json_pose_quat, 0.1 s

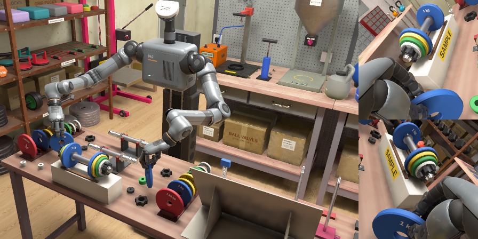R 666 -232 145, 9 10 -99, 67 73 13, 6, tips 17 36 123, 25 59 125, 6 58 125, -13 42 57. L 654 284 145, 11 -10 -99, -70 70 -15, 6, tips 17 -37 123, 25 -59 125, 6 -59 124, -14 -43 56. Base. Camera 1702 997 972, -79 -44 -43, -50 86 5
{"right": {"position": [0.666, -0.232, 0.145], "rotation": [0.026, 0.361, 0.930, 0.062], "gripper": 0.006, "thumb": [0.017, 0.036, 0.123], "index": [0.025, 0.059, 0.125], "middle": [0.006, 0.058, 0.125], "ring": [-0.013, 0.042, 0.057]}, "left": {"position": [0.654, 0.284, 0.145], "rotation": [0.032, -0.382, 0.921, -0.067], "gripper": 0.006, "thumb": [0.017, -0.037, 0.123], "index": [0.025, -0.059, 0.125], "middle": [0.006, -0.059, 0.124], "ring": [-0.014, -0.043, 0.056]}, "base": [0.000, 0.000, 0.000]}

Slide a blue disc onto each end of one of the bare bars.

{"right": {"position": [0.651, -0.216, 0.149], "rotation": [0.017, 0.287, 0.956, 0.062], "gripper": 0.000, "thumb": [0.023, 0.072, 0.104], "index": [0.023, 0.039, 0.115], "middle": [0.006, 0.040, 0.115], "ring": [-0.013, 0.041, 0.057]}, "left": {"position": [0.640, 0.266, 0.148], "rotation": [0.023, -0.309, 0.949, -0.067], "gripper": 0.000, "thumb": [0.023, -0.072, 0.104], "index": [0.023, -0.038, 0.116], "middle": [0.006, -0.041, 0.114], "ring": [-0.013, -0.043, 0.056]}}
